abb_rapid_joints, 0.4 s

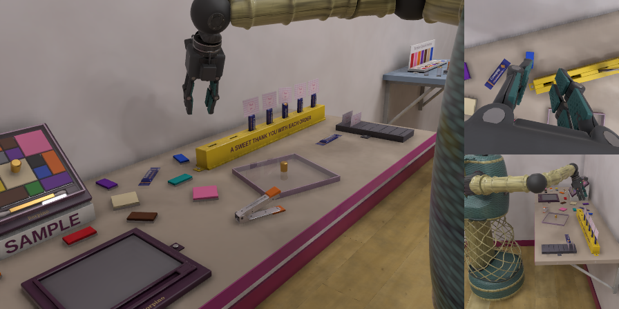R joints 99 10 86 94 -105 -82 93, 768 210 166, 42 5 -91, -11 -99 -10, 41. Torso joints 564. Base. Camera -159 508 388, 87 -35 -35, -40 -92 -5
MoveAbsJ [99.2,9.8,86.5,94.0,-105.5,-82.3,93.5], vmax, fine, tool0;
g_MoveTo 41.1;
Set_torso [563.9];
Set_base [0.0,0.0,0.0];

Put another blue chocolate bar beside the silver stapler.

MoveAbsJ [92.8,-4.4,88.5,72.1,-94.5,-87.8,98.6], vmax, fine, tool0;
Set_torso [566.7];
